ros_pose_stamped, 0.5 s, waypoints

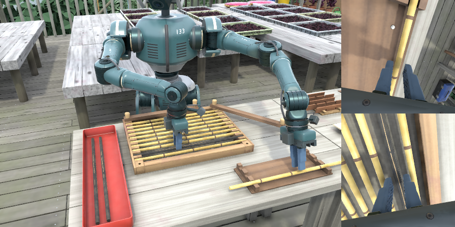R 522 20 845, 0 0 -100, 98 22 0, 19. L 670 401 848, 32 8 -94, 92 22 34, 19. Base. Camera 1347 -23 1429, -88 2 -48, 4 100 -2
right_pose: {position: {x: 0.5216, y: 0.0204, z: 0.8454}, orientation: {x: -0.625, y: -0.781, z: -0.003, w: 0.000}}
right_gripper: {position: 0.0191}
left_pose: {position: {x: 0.6700, y: 0.4009, z: 0.8485}, orientation: {x: 0.609, y: 0.775, z: 0.135, w: 0.103}}
left_gripper: {position: 0.0192}
base: {forward: 0.0000, left: 0.0000, turn_left: 0.000}

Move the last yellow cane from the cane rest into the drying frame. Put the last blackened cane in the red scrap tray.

right_pose: {position: {x: 0.5215, y: 0.0205, z: 0.8328}, orientation: {x: -0.627, y: -0.779, z: 0.001, w: -0.001}}
left_pose: {position: {x: 0.6743, y: 0.4023, z: 0.8336}, orientation: {x: 0.609, y: 0.774, z: 0.137, w: 0.108}}
base: {forward: -0.0004, left: 0.0001, turn_left: 0.000}
